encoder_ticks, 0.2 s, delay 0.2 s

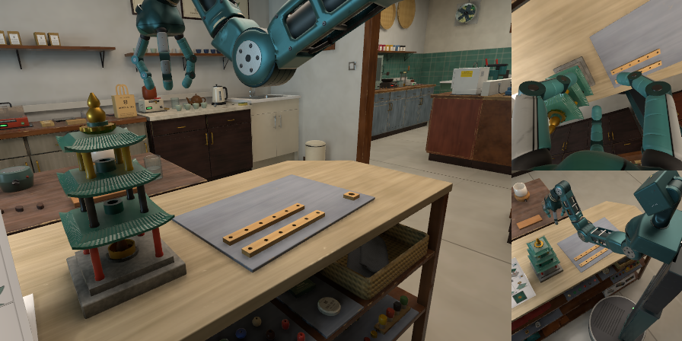R joints 15 55 91 16 -108 166, 607 -111 351, 0 0 -100, -99 -16 0, 70, tips 0 -43 152, 38 22 152, -37 22 152. Torso joints 758. Base. Camera 164 429 360, 40 -87 -30, -91 -40 -4
2218,2671,3088,2231,816,3939,70,0,-43,152,38,22,152,-37,22,152,758,0,0,2048

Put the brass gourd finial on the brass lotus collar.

2221,2671,3085,2225,820,3938,70,0,-43,152,37,22,152,-37,22,152,758,0,0,2048
